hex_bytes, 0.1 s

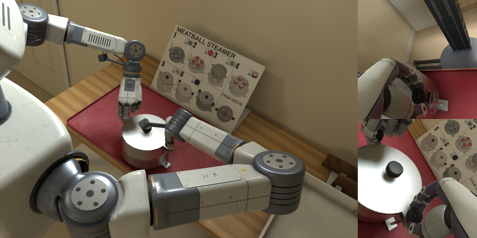R 70 820 697, 0 100 -1, 0 1 100, 22, tips 14 28 124, 23 64 125, 6 65 125, -10 43 56, -22 42 51. L -90 822 815, 0 100 0, 1 0 100, 22, tips 16 -28 124, 24 -64 125, 6 -65 125, -10 -43 56, -22 -41 51. Base. Camera 952, 9 71 70, 99 -12 0

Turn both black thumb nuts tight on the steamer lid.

7FC8037F67F87EDA91ECE8008008008008008008008008008008008008008008007FA7F78007FB7F2A95EE5800800800800800800800800800800800800800800800800800800
